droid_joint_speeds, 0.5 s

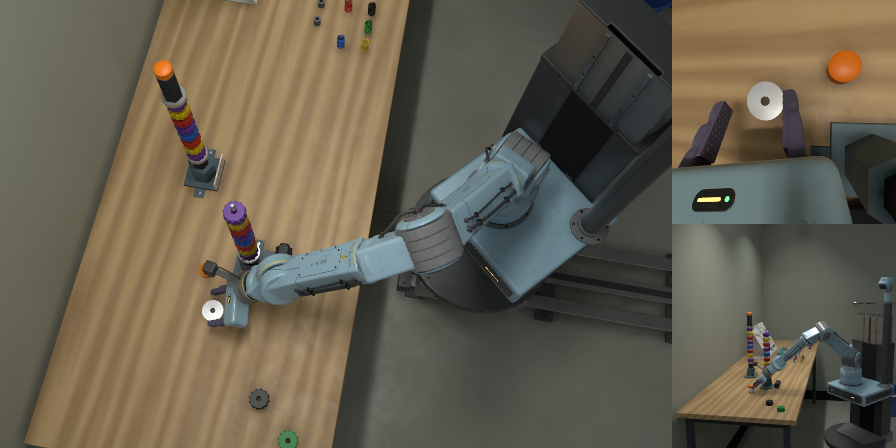R joints -14 52 -37 92 -130 -2 -10, 731 -172 752, 59 -45 -67, -62 -79 -1, 56. Torso joints 327. Base. Camera 760 268 2211, -21 -27 -94, -80 60 1

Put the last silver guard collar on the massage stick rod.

[0.09, 0.07, 0.12, -0.04, -0.02, 0.10, -0.05, 0.22, 0.000, 0.000, 0.000, 0.000]
